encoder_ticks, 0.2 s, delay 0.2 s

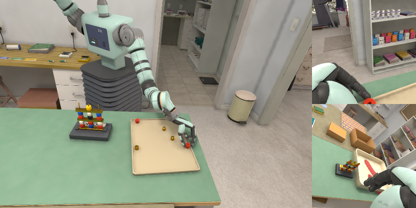R joints 150 47 -85 89 -108 111 -142, 405 4 474, 0 0 -100, 100 0 0, 81, tips 13 -10 103, 18 89 104, 3 90 105. L joints 17 35 48 82 6 -91 127, 340 776 22, 46 44 -77, 69 -72 0, 7, tips 13 -25 104, 13 -54 106, 6 -37 61. Torso joints 238. Base. Camera 882 935 536, -73 -44 -53, -56 82 9
3759,2583,1079,3059,821,3316,428,81,13,-10,103,18,89,104,3,90,105,2238,2444,2597,2977,2113,1007,3496,7,13,-25,104,13,-54,106,6,-37,61,238,0,0,2048

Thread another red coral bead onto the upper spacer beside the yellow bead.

3759,2584,1079,3059,821,3316,428,81,13,-10,103,18,89,104,3,90,105,2259,2445,2612,3019,2129,950,3481,0,14,-33,103,14,-46,104,6,-37,57,238,0,0,2048
